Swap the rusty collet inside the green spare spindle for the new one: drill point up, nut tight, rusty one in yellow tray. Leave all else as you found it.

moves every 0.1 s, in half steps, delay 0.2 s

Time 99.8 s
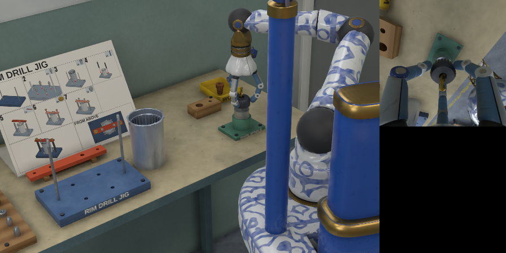C530 R528720672500600500551500414049t500468646i528516647m471516647e603659641

R500500500500534500500t500505498i492495497m510494497
R500500500500568500500t500512496i484491493m519489493
R500500500500592500500t500517494i477487490m524486490e496474489
R502498500500604500500i477488490
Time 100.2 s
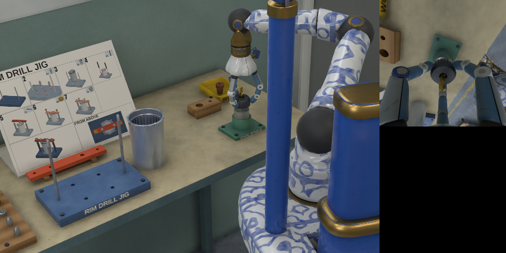C530 R528720672500600500528500404046t500470646i527515646m473516646e603656639

R502498500500608500500t500516494e492466485
R500498500502610500500i477489490
R500498500502610500500e489464482
R500498500500610500500m521486491
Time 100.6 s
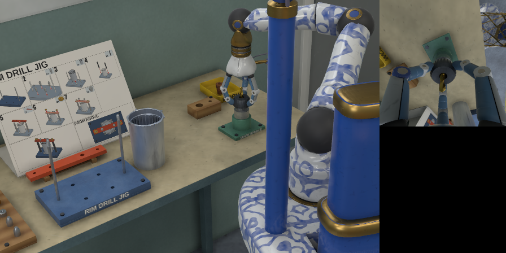C530 R528720672500600500451500413045t500471646i527515646m473516646e601649636

R500498500500610500500e483464481
R500498500500610500500
R500498500500610500500
R500498500500610498500e477462480
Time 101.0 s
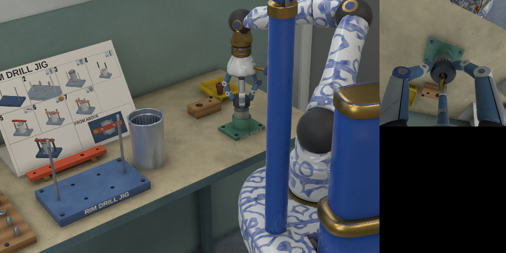C530 R528720671500600500403500476045t500471646i527514646m473516646e598641632

R500498500500610498500
R500498500502610500500
R498498500502610500500e472468475
R498500500500608500500
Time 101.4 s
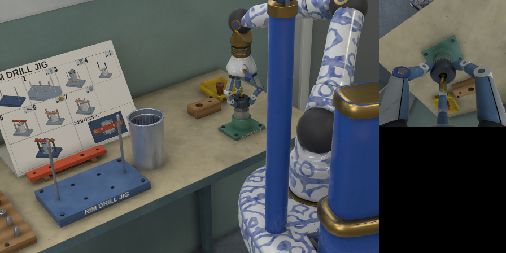C530 R528720671500600500417500555045t500470646i527514646m473515646e592632627

R500500502500610500500
R500498500500610500500i477491490e469472479
R500498500500610500500
R500500502500610500500
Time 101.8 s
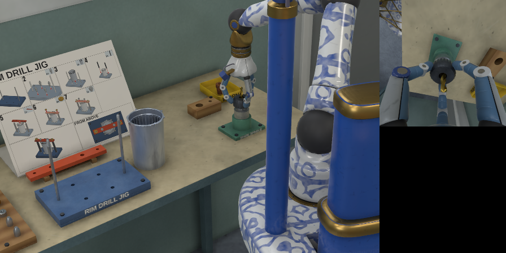C530 R528720671500600500483500599045t500470646i526514646m473515646e585626622

R500498502502610498500e468480483
R500498502500610498500
R500498502500610500500
R500498500502608500500i479489490m523489490
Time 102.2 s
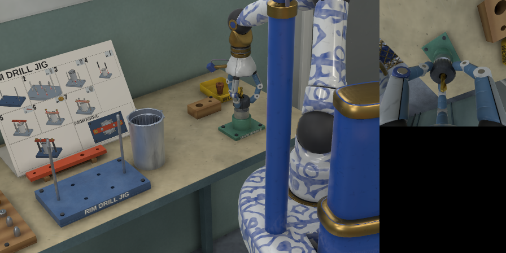C530 R528720671500600500561500579045t500470646i526515646m472514646e578622618

R500498500502598500500e478490486
R500498500500582500500
R500498500500548500500
R500498500
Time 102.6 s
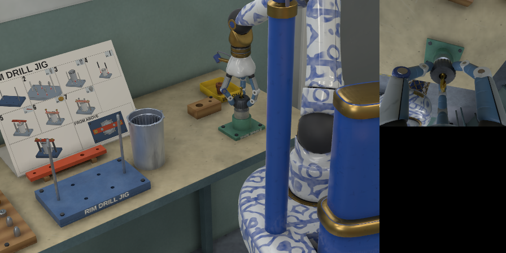C530 R528720672500600500598500519045t500470646i526515646m472515646e573619615

R500498500500502500500
hold
Rt500512495i484492493m518491493
Rt500504498i494497498m506497498
Rt500499500i501500500m499500500
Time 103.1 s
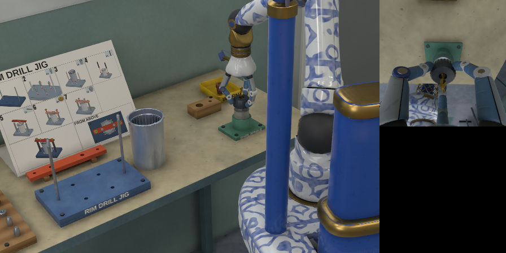C530 R528720672500600500599500512046t500470646i527515646m472516647e572619615

Rt500499500i501500500m499501500
R500498500500494500500t500498500i501501500m499501500
R500500500500466500500t500498500i501501500m499501500
R502500500500434500500t500494500i505503500m496503500
R502500500500410500500m496503500e524510512
R500500500500396500500t500495500m497502500
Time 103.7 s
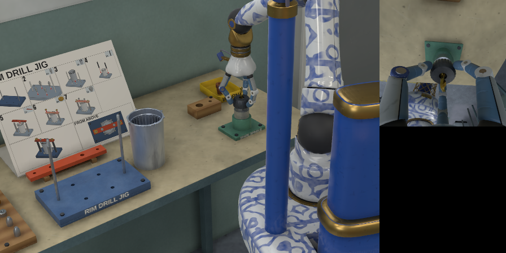C530 R528720672500600500596500529051t500467646i528517646m470517647e574620615

R500500500500390500500e532516517
R500500498500390500500
R502500498498390500500
R500500500498390500500e535524524
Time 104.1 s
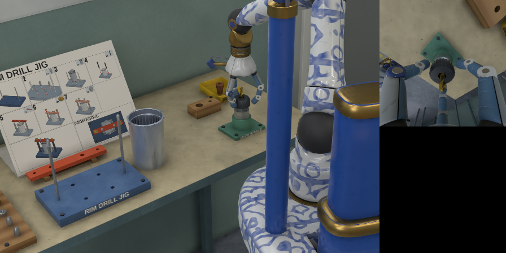C530 R528720672500600501548499588060t500462646i533519646m467519647e580623619

R500500500498390502500
R500500500498392502500
R500502500500392500500e533532524
R500502500500390500500
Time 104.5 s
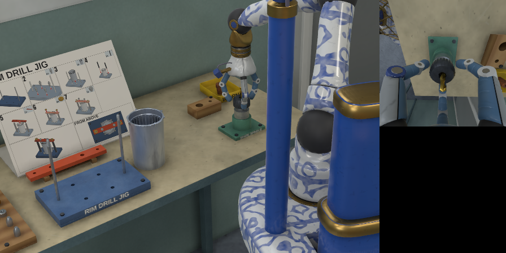C530 R528720672500600500469500595061t500462646i533519646m467519647e587628623

R500500500500390500500
R500500500498392500500e528536525
R500500500498390500500
R500500500500390500500e526540525
